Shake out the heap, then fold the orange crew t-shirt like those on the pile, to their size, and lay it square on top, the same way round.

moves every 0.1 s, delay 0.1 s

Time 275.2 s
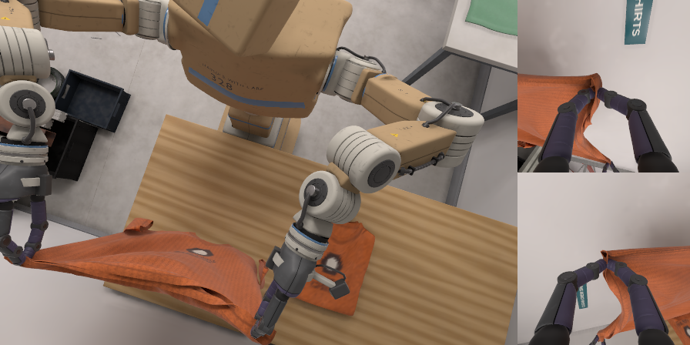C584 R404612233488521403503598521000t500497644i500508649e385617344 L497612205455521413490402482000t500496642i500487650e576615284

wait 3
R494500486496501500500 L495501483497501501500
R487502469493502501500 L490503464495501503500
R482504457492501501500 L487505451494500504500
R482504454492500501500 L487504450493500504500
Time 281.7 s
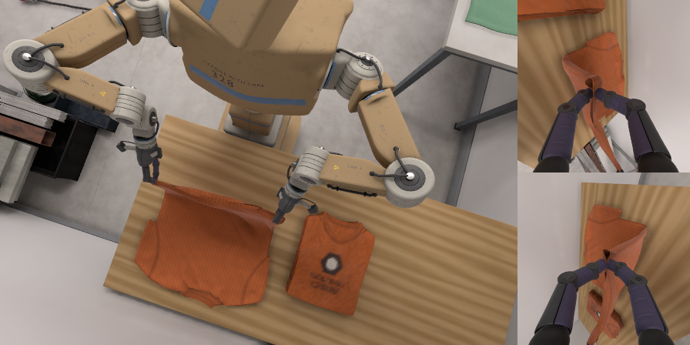C584 R414728272491574433510567573000t500498644i500508648e375649330 L511728240469574441465433434000t500494641i500485651e577647266

R497499489 L496498490e503505499 B488500500
R497498489 L497498489e503506499 B486499500
R497498489 L497498488e501506499 B485499500
R496498488 L496498488e502505499 B485500500
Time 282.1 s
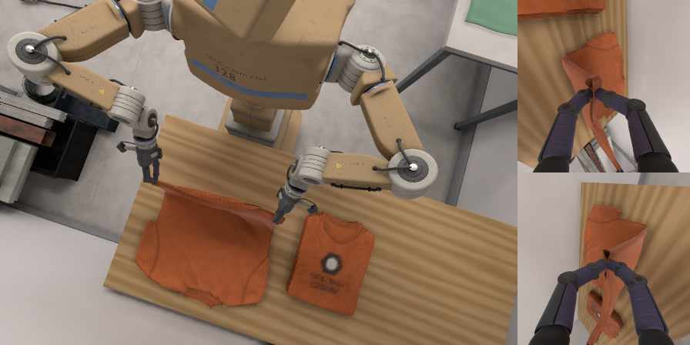C584 R414728272491574434510567574000t500498644i500508648e376650336 L511728240469574441465433434000t500494641i500485651e579648272

R496498486 L496499487 B485500499
R496499485 L497499485 B483500499
R496498486 L496498485 B483500500
R497498487 L496498487 B484499500
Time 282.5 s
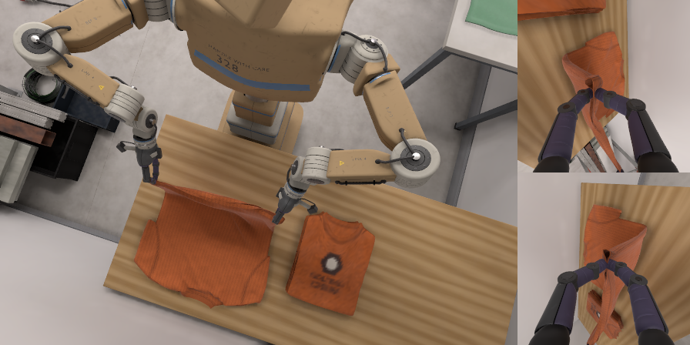C584 R414728272491574434510567574000t500498644i500508648e377652343 L511728240469575441465433434000t500494641i500485651e582650278

R496498486 L496498486 B484499500
R495498486 L495498486 B484500500
R496498487 L496498488 B485500500
R497498488500500500500 L497499488 B485500500
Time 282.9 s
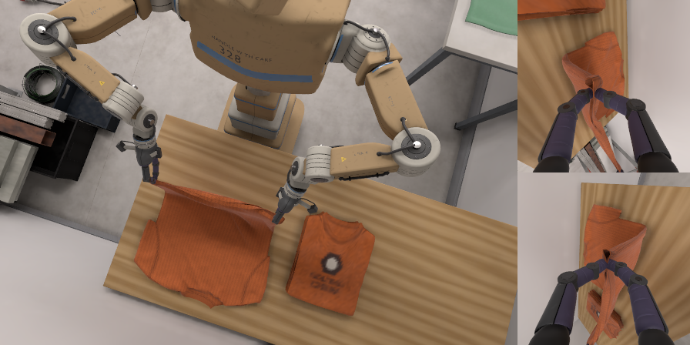C584 R413728272491574434510567574000t500498644i500508648e380653348 L511728240469575441465433434000t500494641i500485651e583651283

R497498489 L497498489 B486500500
R497499491 L497498491 B488500500
R498499491 L498499492 B489500500
R498499493 L498499493 B491500500
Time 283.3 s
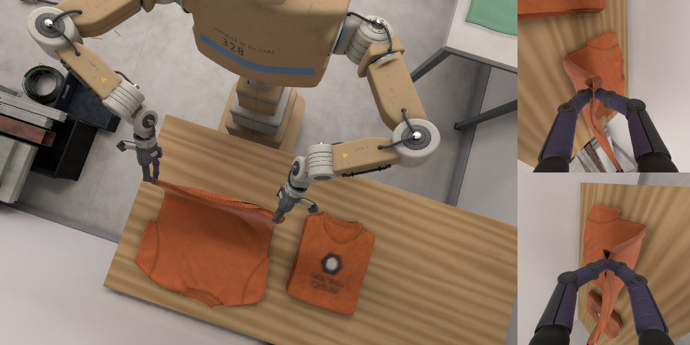C584 R414728272491574434510567574000t500498644i500508648e382654352 L511728241469574441465433434000t500494641i500485651e583652288

R499498495 L498498494 B493499500
R499498496 L499498496 B495499500
R499498498 L499499498 B496500500
hold
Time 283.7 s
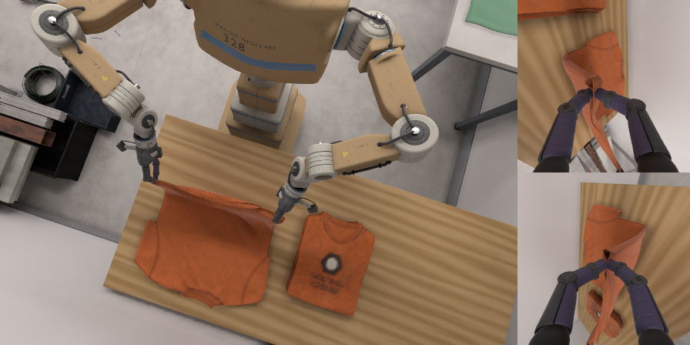C584 R414728272491574434510567574000t500498644i500508648e383655354 L511728241468574441465433434000t500494641i500485651e583653290

hold
L501498501
R500499501
hold
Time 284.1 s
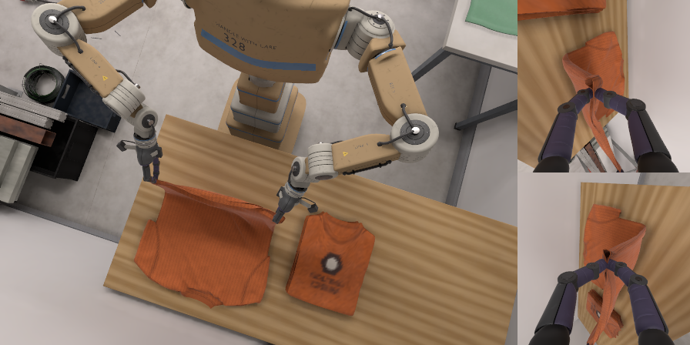C584 R414728272491574434510567574000t500498644i500508648e383655354 L511728241468574441465433434000t500494641i500485651e583653290

hold
hold
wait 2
R503509511 L503509511
R505520522 L506520522
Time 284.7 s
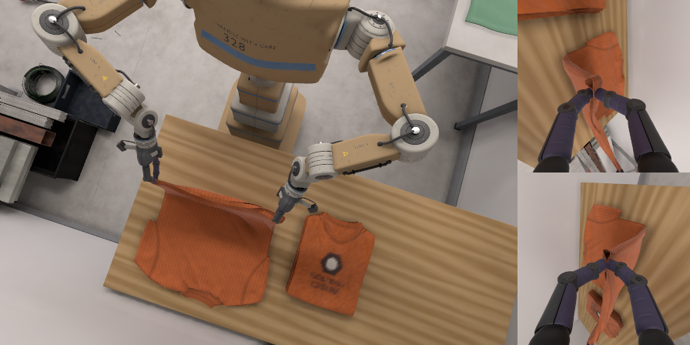C584 R414728273491574434510567574000t500498644i500508648e383655354 L511728241468574441465433435000t500494641i500485651e584654290

R507525527 L508525526
R507525526 L508525526
R506526526 L508525526
R506525526 L508525525
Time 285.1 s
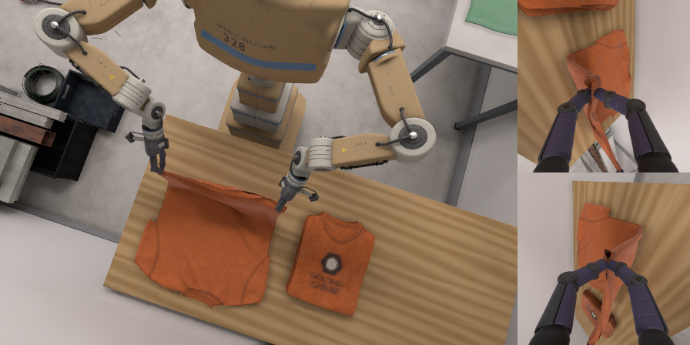C584 R416739283491574434510567574000t500498644i500508648e380662356 L515739251468574441465433435000t500494640i500485651e586660289

R506524526 L508525525
R506525526 L508525525i500552460e499516498
R507526527501500500500e499518502 L508526527e498517499
R507527527e499518502 L508527527501500500500e500520499
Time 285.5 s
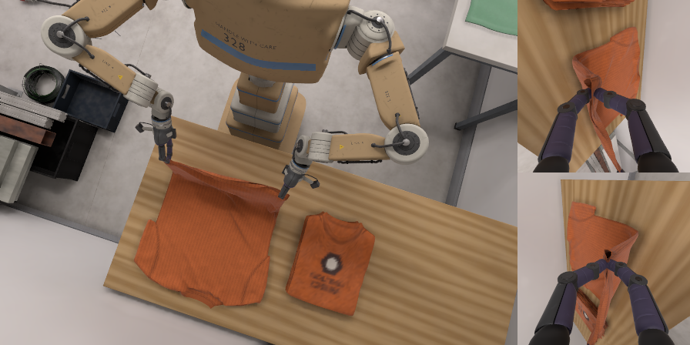C584 R419751294491574434510567574000t500498644i500508648e379670357 L518751262468574441465433435000t500494640i500485651e586667289

R508527527501500500500e498520503 L508527527e501523501
R508528528501500500500e498523506 L508528528501500499500e501527501
R508528528501500499500e496526510 L508528528501500499500e508532505
R508528528501500499500e493530517 L508528528501500500500e515535509
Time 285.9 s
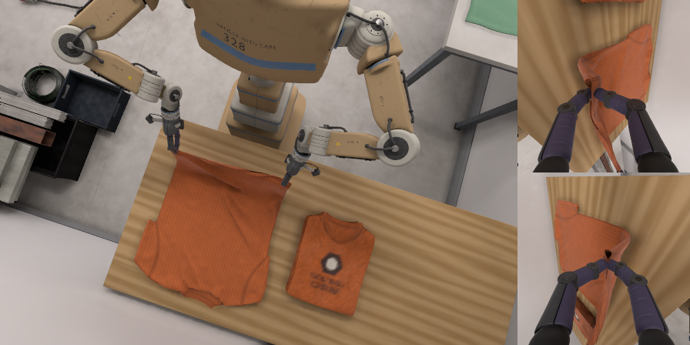C584 R422763305491576435510566575000t500498644i500508648e378680359 L521763273469575442464434434000t500494640i500485651e587679290

R508528528e493532521 L508528528501500500500e516533511
R508526527501499500500e497528517 L508526528501500500500e509526510
R507523525501499500500e502522509 L507523525501500500500e499519506
R506521523501500499500e507521503 L507521523501501500500e490516502
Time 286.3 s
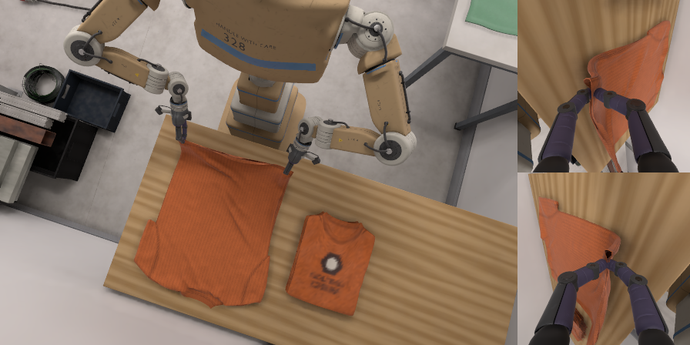C584 R425775317491577437510564576000t500497644i500508648e377692366 L525776285470577443464436432000t500494640i500485651e591691294

R506521521501500499500e510523500 L507521521501501500500e484517501
R506521521e512526501 L506520521501500500500e488525507
R507520522500499500500e513529505 L506520522501500500500e496534515
R507520523500500500500e513531511 L507521524e500538520
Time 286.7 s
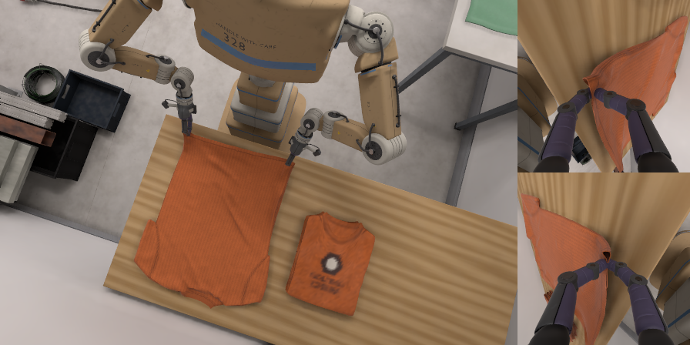C584 R428785326492579439511562578000t500497644i500508648e381703367 L527785294471579445463438431000t500494640i500485651e587702297

R508519524e514533516 L507519524500500500500e499538524
R508517524e514532519 L507517524e498535524
R505510516e509520513 L505510515e498522516
Re504508505 L502503506
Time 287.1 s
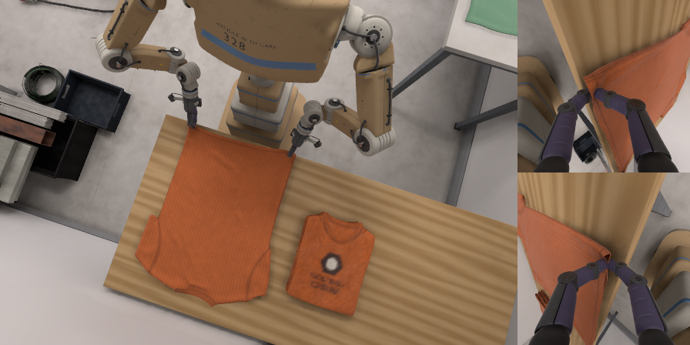C584 R431793336492579440511561578000t500498644i500508648e386715374 L531793304471579446462439430000t500494640i500485651e586715306

hold
hold
hold
hold
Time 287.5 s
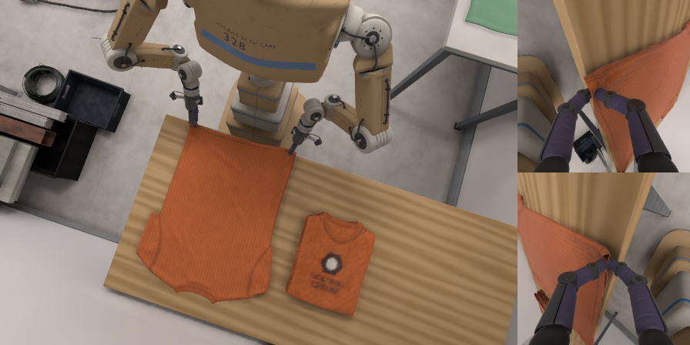C584 R431794336492579439511562578000t500498644i500508648e387715374 L531794304471579446463439430000t500494640i500485651e586715306

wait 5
Li500553460
hold
hold
hold
R502500507e501506508 L502500504
R505502514e504513516 L503501507e502508507
R506503517e506516519 L503501509e504510510
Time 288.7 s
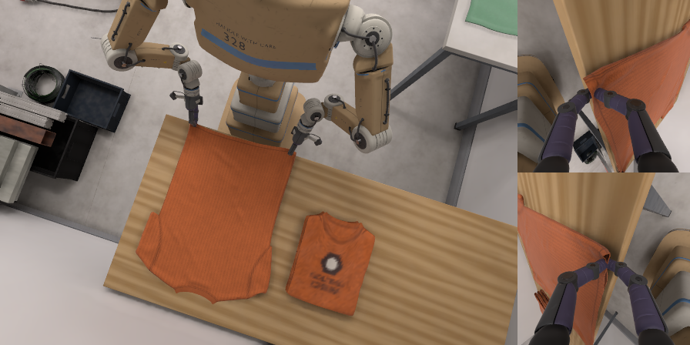C584 R431794338492579439511562578000t500498644i500508648e388718377 L531794304471579446463439430000t500494640i500485651e586716307

R506503517e506515520 L503502509e504510510
R505503516e505514522 L503503509e503509510
R504502514e505511521 L503503508e503508509
R502501509e503506513 Le502505506
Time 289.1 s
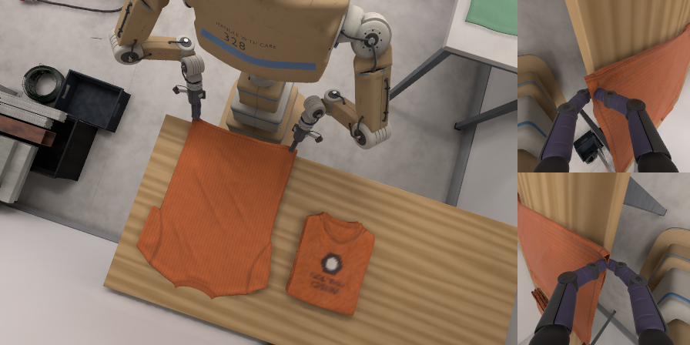C584 R434796344492579439511561578000t500497644i500508648e390724386 L532795308471579446463439430000t500493640i500485651e588720311

hold
R501499501
R501499501
hold
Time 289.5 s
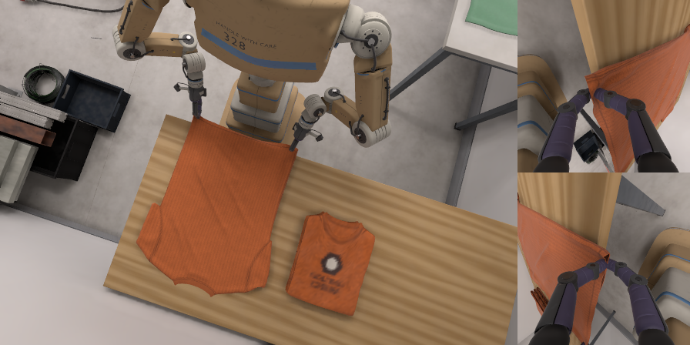C584 R434796346491579439511562578000t500498644i500508648e390724387 L532796308471579446463439430000t500493640i500485651e588720312

hold
Li500552461
Rt500518488i500464474 Lt500490493i500544470
Rt500495498i500491491 Lt500513503i500516488
Rt500480501i500518498 Lt500530506i500490495
Rt500473502i500525499 Lt500536506i500482496
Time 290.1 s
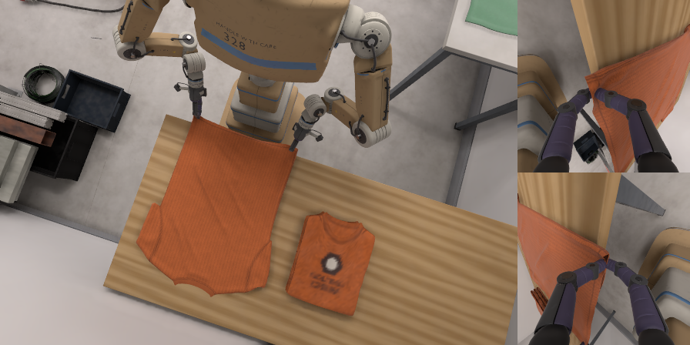C584 R434796346491579439511562578000t500494643i500508647e390724387 L532796308471579446463439430000t500499640i500487649e588720312

Rt500472502i500528500 Lt500534503i500477499
Rt500487501i500514501 Lt500514500i500487500
Rt500497500i500504500 Lt500502500i500496500
Li500501500
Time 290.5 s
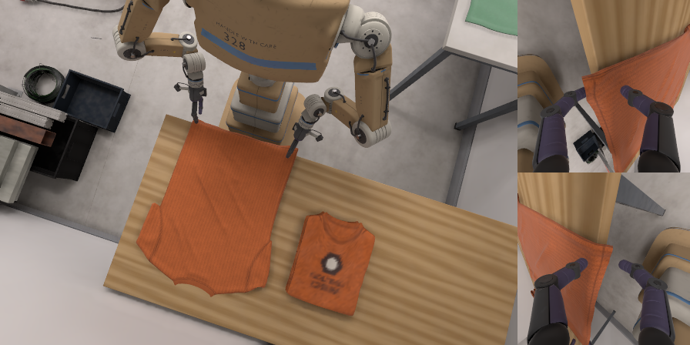C584 R434796346492579439511562578050t500466646i500533646e390724387 L532796308471579446463439430051t500535646i500468646e588720312

Rt500502500i500498500
hold
hold
hold
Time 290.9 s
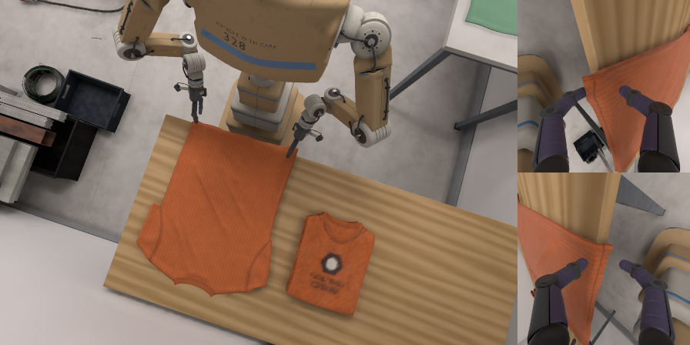C584 R434796346491579439511562578046t500468646i500531646e390724387 L532796308471579446463439430047t500532646i500469646e588720312

hold
hold
L500499502e509504508
Le520507518
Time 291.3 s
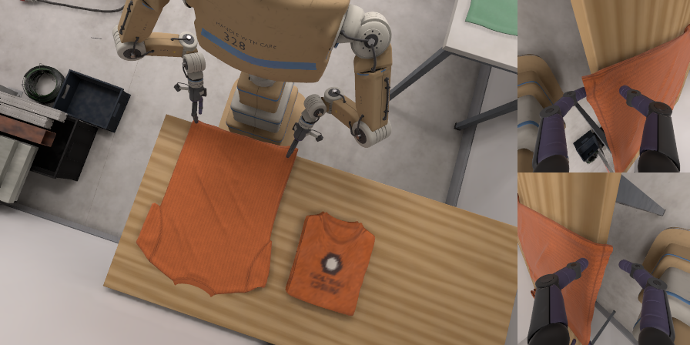C584 R434796346491579439511562578046t500468646i500531646e390725387 L532796308471579446463439430047t500532646i500469646e589721313

Le525508524
Le524507525
Le522507526
Le519507527
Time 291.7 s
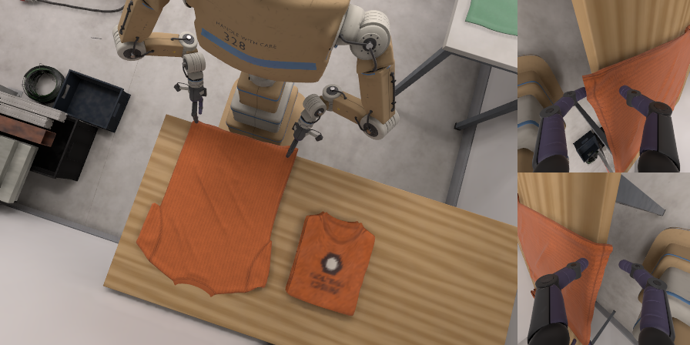C584 R434796346492579439511562578046t500468646i500531646e390724387 L532796309472579446463439430047t500532646i500469646e599724323

Le517507528
Le515506529
Le512506530
Le510506530
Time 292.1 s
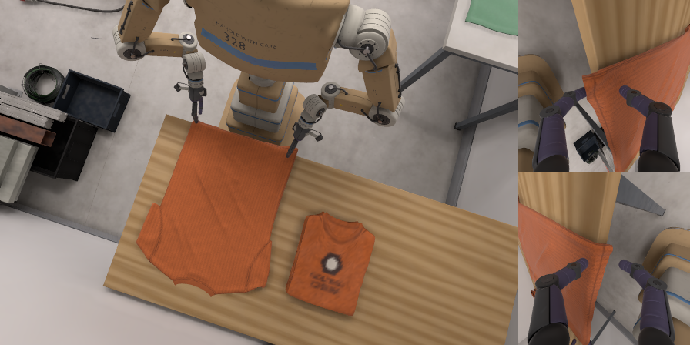C584 R434796346491579439511562578046t500468646i500531646e390724387 L532796308472579446463439430047t500532646i500469646e606727335

Le508506531
Le506506532
Re499500506 Le503504527
Re497502519
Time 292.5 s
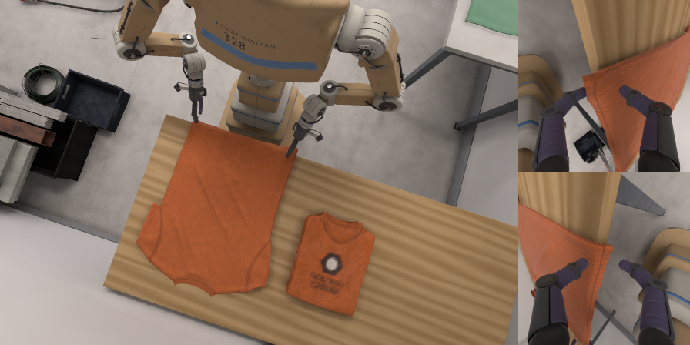C584 R434796346492579439511562578046t500468646i500531646e390725388 L532796309471579446463439430046t500532646i500469646e608730348

R501499501e497503529
Re498503533
Re500503533
Re502503533
